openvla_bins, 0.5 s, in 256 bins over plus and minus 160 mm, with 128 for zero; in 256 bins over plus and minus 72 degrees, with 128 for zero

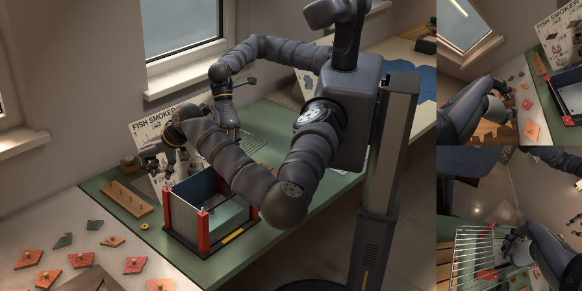R 43 -7 1541, 0 85 52, 23 51 -83, 6, tips 15 35 124, 25 58 126, 6 53 125, -10 43 56, -22 42 51. L -149 72 1277, 2 85 52, 86 25 -44, 22, tips 15 -28 124, 24 -66 125, 7 -66 125, -10 -40 66, -22 -39 60. Base. Camera 1062, -1 -85 -53

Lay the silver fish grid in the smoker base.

85 180 85 128 127 127 0 128 128 128 128 128 128 128 128 128 128 128 128 128 128 128 128 128 128 128 128 128 60 128 128 128 128 128 128 128 128 128 128 128 128 128 128 128 128 128 128
